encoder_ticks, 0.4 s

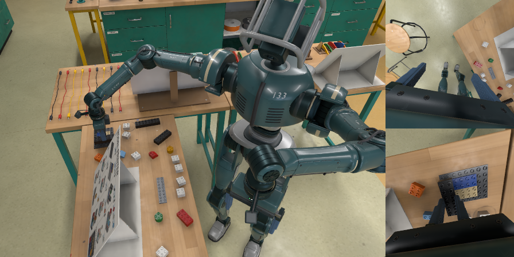R joints 58 86 -82 71 -83 67 25, 344 -635 60, -1 1 -100, -67 -74 0, 25. L joints 116 27 -101 73 -68 98 -135, 530 159 371, 0 0 -100, 0 -100 0, 110. Torso joints 491. Base. Camera 935 243 1044, -61 -39 -69, -55 84 1
2703,3025,1118,2850,1099,2810,2336,25,3373,2360,897,2877,1273,3165,509,110,491,0,0,2048

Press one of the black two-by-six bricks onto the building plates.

2694,2997,1115,2810,1108,2798,2327,0,3373,2360,897,2876,1273,3166,508,110,491,0,0,2048
